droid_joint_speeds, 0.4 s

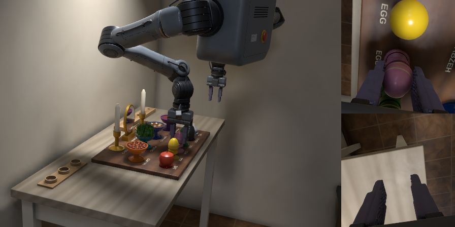R joints 92 91 -126 115 -58 -14 5, 279 -481 115, 0 0 -100, -97 -26 0, 38. L joints 73 6 -127 126 -67 -36 132, 163 67 72, 0 0 -100, 97 25 0, 41. Torso joints 667. Base. Camera -578 1336 634, 50 -81 -30, -84 -54 7

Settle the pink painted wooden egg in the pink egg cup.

[0.00, 0.00, 0.00, 0.00, 0.00, 0.00, 0.00, 0.59, 0.05, -0.02, 0.05, 0.08, -0.08, 0.04, 0.10, 0.62, 0.000, 0.000, 0.000, 0.000]
